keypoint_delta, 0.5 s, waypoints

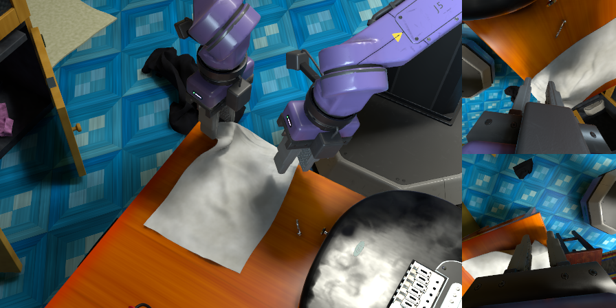R -9 727 600, -4 100 5, 66 -1 75, 30. L 106 725 524, -25 97 5, -93 -23 -28, 30. Camera 1480, 1 80 59, 100 -2 0

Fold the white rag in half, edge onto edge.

R502481507508499496497500493 L494481499524504552514501472
